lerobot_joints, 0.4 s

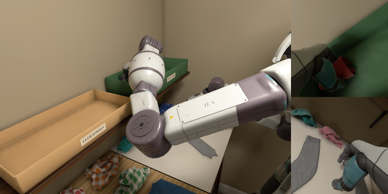R joints 3 13 -4 126 10 -82 7, 518 -206 887, 3 1 -100, 100 9 3, 60, tips 21 18 153, 30 98 155, 5 98 154. L joints 65 34 -49 108 34 -96 53, 728 123 1162, 5 1 -100, -100 -8 -5, 35, tips 21 -29 153, 30 -84 155, 6 -85 155. Torso joints 569. Base. Camera 81 824 1518, 57 -71 -41, -79 -61 -5
{"right_j1.pos": 2.8, "right_j2.pos": 13.0, "right_j3.pos": -4.0, "right_j4.pos": 126.1, "right_j5.pos": 10.3, "right_j6.pos": -82.0, "right_j7.pos": 6.7, "right_grip.pos": 50, "right_thumb_x.pos": 20.8, "right_thumb_y.pos": 18.1, "right_thumb_z.pos": 153.3, "right_index_x.pos": 29.8, "right_index_y.pos": 98.1, "right_index_z.pos": 154.7, "right_middle_x.pos": 5.3, "right_middle_y.pos": 98.3, "right_middle_z.pos": 154.3, "left_j1.pos": 65.4, "left_j2.pos": 34.1, "left_j3.pos": -49.0, "left_j4.pos": 107.6, "left_j5.pos": 34.2, "left_j6.pos": -95.7, "left_j7.pos": 53.2, "left_grip.pos": 29, "left_thumb_x.pos": 21.1, "left_thumb_y.pos": -29.5, "left_thumb_z.pos": 153.4, "left_index_x.pos": 29.7, "left_index_y.pos": -84.4, "left_index_z.pos": 154.6, "left_middle_x.pos": 5.8, "left_middle_y.pos": -85.4, "left_middle_z.pos": 154.9, "t1.pos": 568.8, "forward.pos": 0.0, "left.pos": 0.0, "turn_left.pos": 0.0}

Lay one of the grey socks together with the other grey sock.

{"right_j1.pos": 2.8, "right_j2.pos": 13.0, "right_j3.pos": -4.0, "right_j4.pos": 126.1, "right_j5.pos": 10.3, "right_j6.pos": -82.0, "right_j7.pos": 6.7, "right_grip.pos": 50, "right_thumb_x.pos": 20.9, "right_thumb_y.pos": 18.0, "right_thumb_z.pos": 153.3, "right_index_x.pos": 29.6, "right_index_y.pos": 98.5, "right_index_z.pos": 154.7, "right_middle_x.pos": 5.3, "right_middle_y.pos": 98.4, "right_middle_z.pos": 154.2, "left_j1.pos": 65.5, "left_j2.pos": 34.1, "left_j3.pos": -48.9, "left_j4.pos": 107.6, "left_j5.pos": 34.3, "left_j6.pos": -95.8, "left_j7.pos": 53.2, "left_grip.pos": 36, "left_thumb_x.pos": 21.1, "left_thumb_y.pos": -26.3, "left_thumb_z.pos": 153.4, "left_index_x.pos": 29.7, "left_index_y.pos": -89.5, "left_index_z.pos": 154.7, "left_middle_x.pos": 5.8, "left_middle_y.pos": -89.7, "left_middle_z.pos": 155.0, "t1.pos": 568.8, "forward.pos": 0.0, "left.pos": 0.0, "turn_left.pos": 0.0}
